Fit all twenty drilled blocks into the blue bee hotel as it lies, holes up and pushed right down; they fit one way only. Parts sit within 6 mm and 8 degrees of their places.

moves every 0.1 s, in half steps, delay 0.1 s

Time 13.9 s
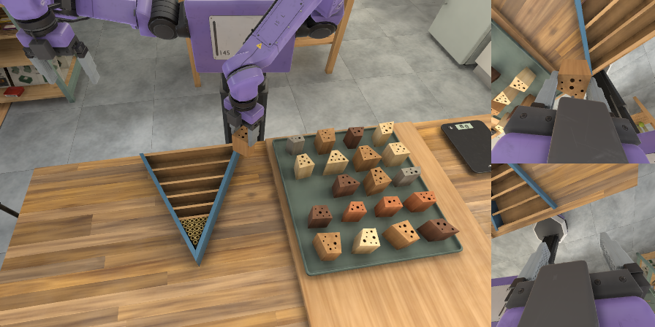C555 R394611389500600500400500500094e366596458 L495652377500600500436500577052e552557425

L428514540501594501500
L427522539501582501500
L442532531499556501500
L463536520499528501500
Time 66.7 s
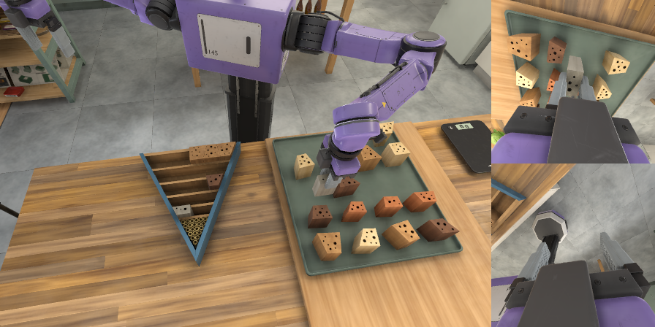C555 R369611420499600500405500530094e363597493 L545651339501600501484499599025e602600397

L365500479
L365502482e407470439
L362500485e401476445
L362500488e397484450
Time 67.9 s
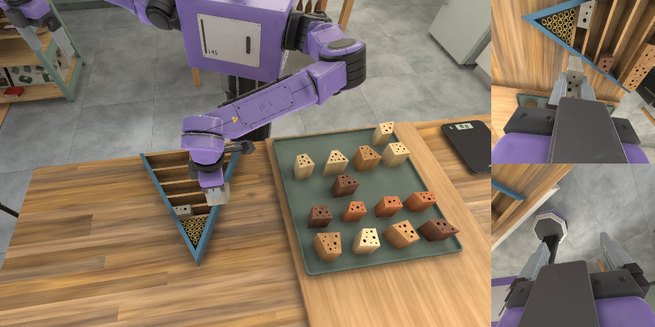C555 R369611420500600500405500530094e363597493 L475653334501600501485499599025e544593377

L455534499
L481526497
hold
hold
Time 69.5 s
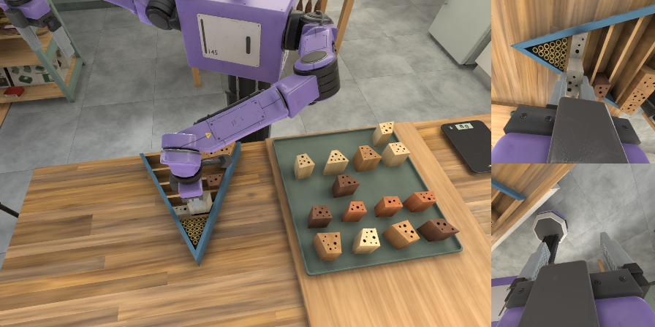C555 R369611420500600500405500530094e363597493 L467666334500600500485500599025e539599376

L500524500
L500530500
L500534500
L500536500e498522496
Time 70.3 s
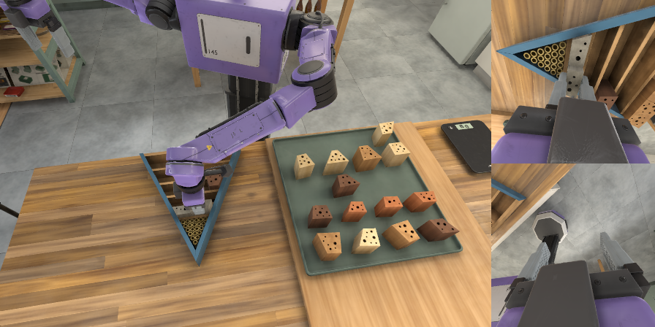C555 R369611420500600500405500530094e363597493 L466677334500600500485500599025e538605375

L500516500
hold
hold
hold
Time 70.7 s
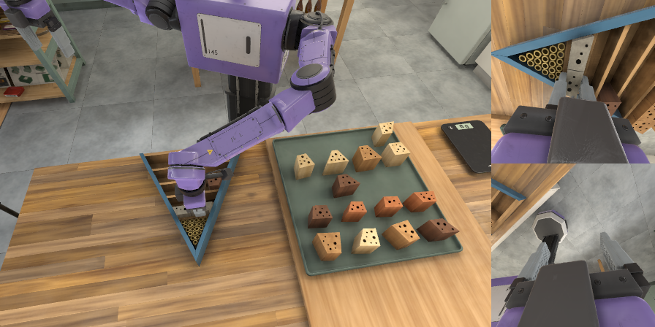C555 R369611420500600500405500530094e363597493 L467680334500600500485500599025e538606375

L500500500500500500510
L500500500500500500507
hold
hold
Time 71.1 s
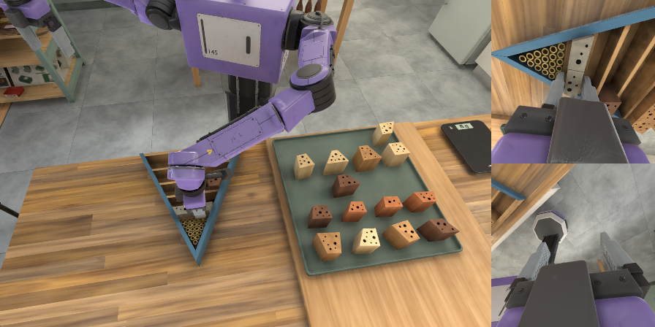C555 R369611420500600500405500530094e363597493 L466680334500600500485500599032e538606375

L501490501
L501474501
L507448498
L517424499500502500500
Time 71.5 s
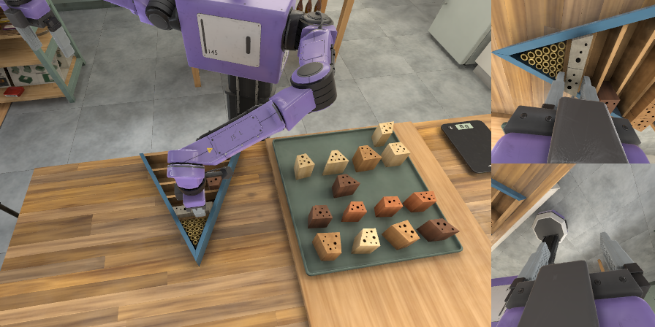C555 R369611420500600500405500530094e363597493 L467676334500600500485500599032e538604375

L544420497500502500520e547460502
L578436495500504500500e578468501
L606462494e601478502
L621480492501504499500e608488506
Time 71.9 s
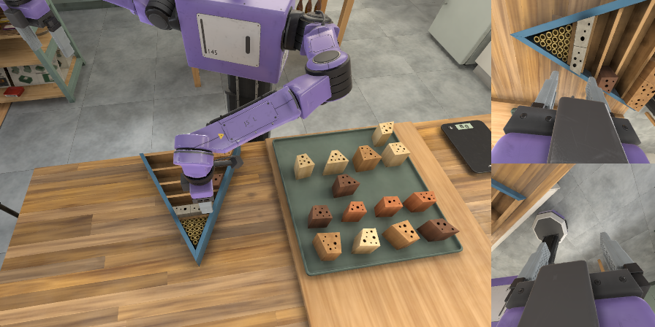C555 R369612420500600500405500530094e363597493 L478664333499600499487501599052e550597375

L628490490501504499500
L628494490501504499500
L628496493501504499500
L628500493501504499500e603512529
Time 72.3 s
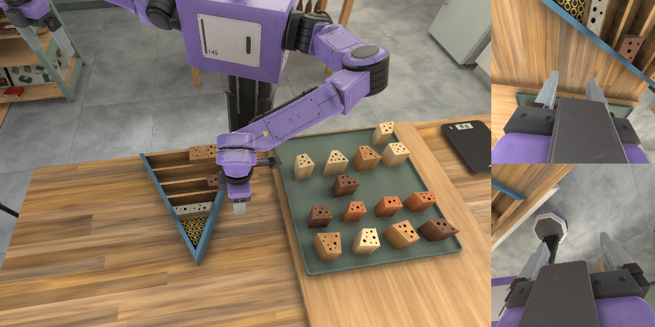C555 R369611420500600500405500530094e363597493 L500663331500600499489501599052e569596378

L630502491501506499500
L633504491
L631504490501504499500
L630506491501504499500
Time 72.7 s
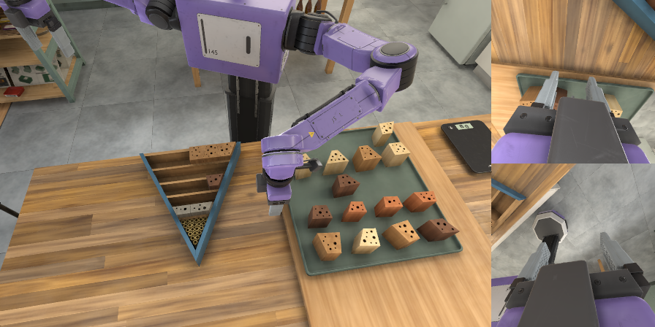C555 R369611420500600500405500530094e363597493 L522663330500600500492500600052e586599385

L628508493501504499500e576528545
L627510494500504500500
L612516493
L583520495
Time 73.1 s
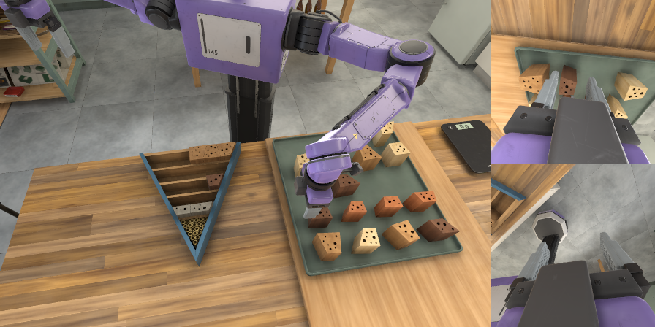C555 R369611420500600500405500530094e363597493 L544665329499600500494500600052e598603393

L549520496
hold
hold
hold
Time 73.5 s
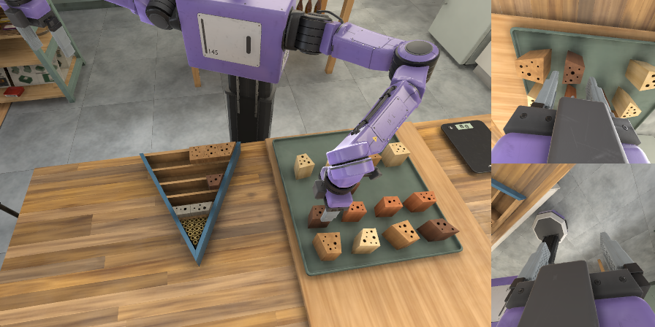C555 R369611420500600500405500530094e363597493 L550667328499600500495500600052e601605395

L500500500
hold
L500506500
L500514500
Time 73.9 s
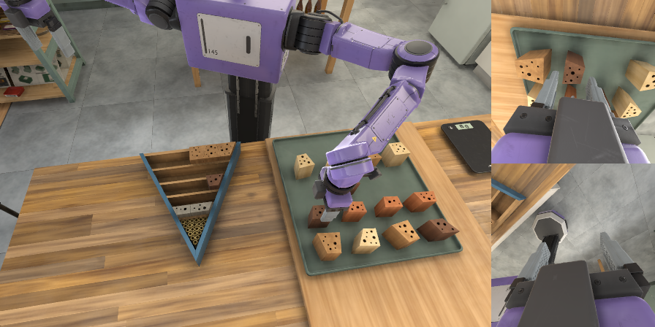C555 R369611420500600500405500530094e363597493 L550667328500600500495500600052e601605395

L500524500
L500530500
L500532500
L499530501
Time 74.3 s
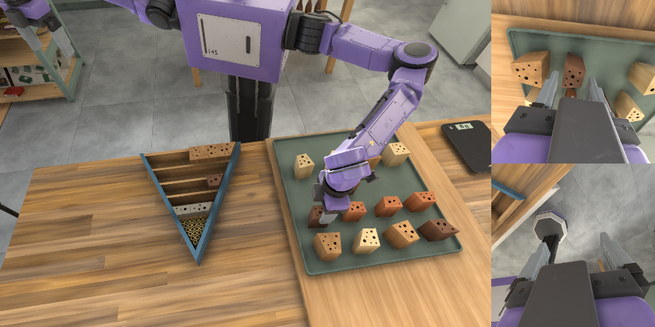C555 R369611420500600500405500530094e363597493 L550672328500600500495500600052e601606394

L499522501
L500514500
hold
hold
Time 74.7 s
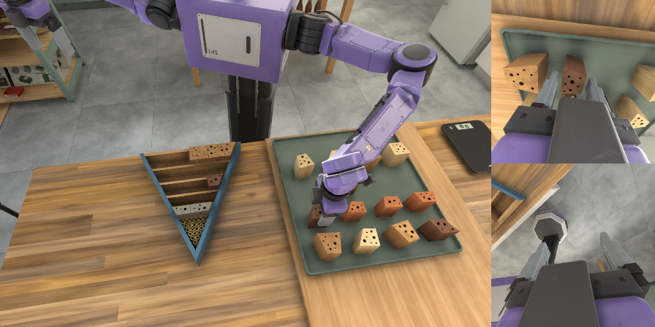C555 R369611420500600500405500530094e363597493 L550675328500600500495500600052e600607394

L501500501500500500460
L501500501500500500460
L500500500500500500460
L500500500500500500490
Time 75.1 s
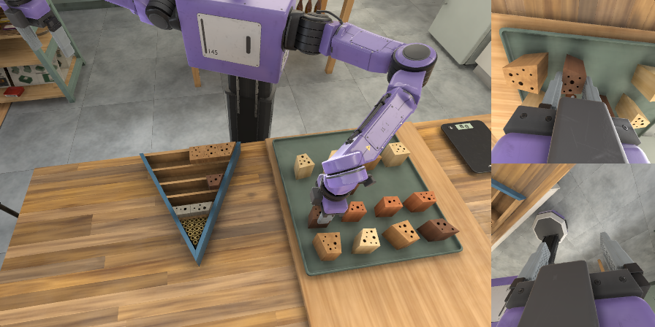C555 R369611420500600500405500530094e363597493 L550675328500600500495500600038e601607394

L499490501500500500490
L499474501500500500490
L500448500
L500422500
L496406502e497476503
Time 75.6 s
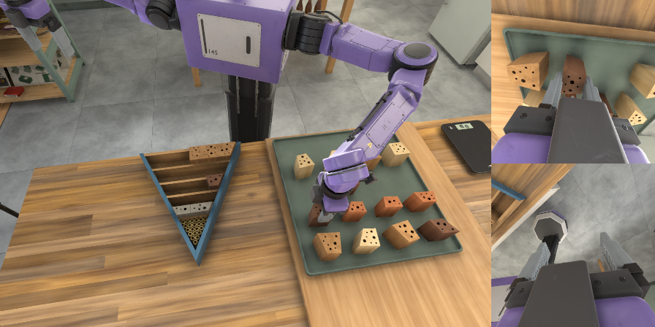C555 R369611420500600500405500530094e363597493 L550670328500600499495501600038e601605395

L485402505e493476499
L461418513
L426444522
L398470532501498499500
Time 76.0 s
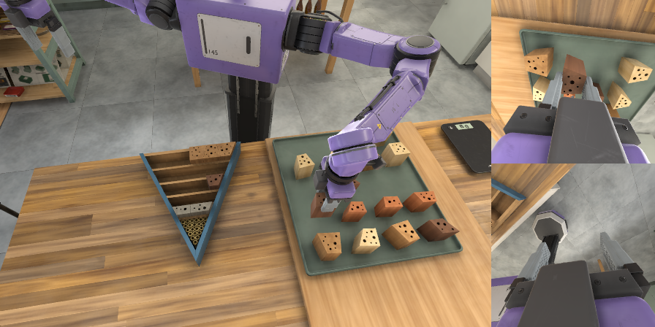C555 R369611420500600500405500530094e363597493 L546654329500600499494501600038e599600394

L381484535501496499500
L377490537e445474466
L376494538501496501500
L379496538500496503500
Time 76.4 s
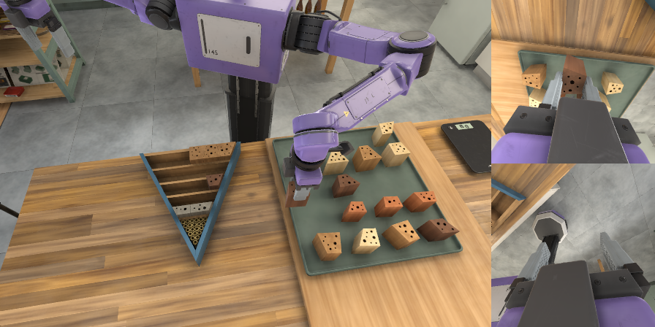C555 R369611420500600500405500530094e363597493 L526651335501600500493500600038e589595388

L379498538500496503500
L379498538499496501500e422478470
L376500538500496500500e416482470
L376502538500496500500e411484473
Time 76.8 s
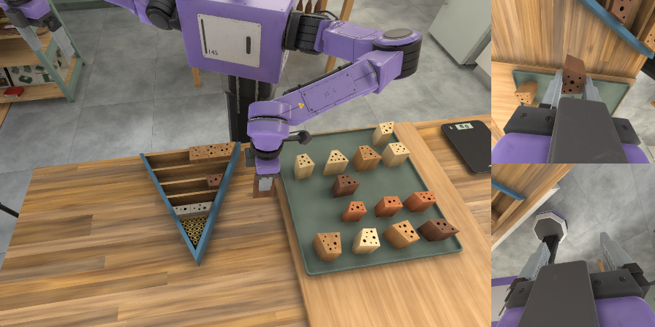C555 R369611420499600500405500530094e363597493 L505651342500600500490500600038e575590383

L376502538501496501500e406484479
L377504537500496503500e404488483
L379506538499496501500e400492488
L384512535499496501500e402498492
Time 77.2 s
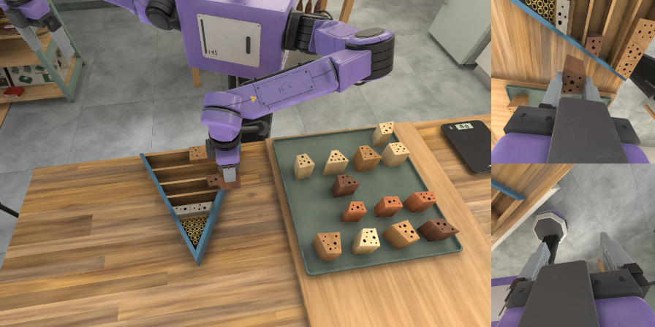C555 R369611420500600500405500530094e363597493 L483652348501600500488500599038e558588379

L394520533e408506494
L418528525
L447536517
L475532507
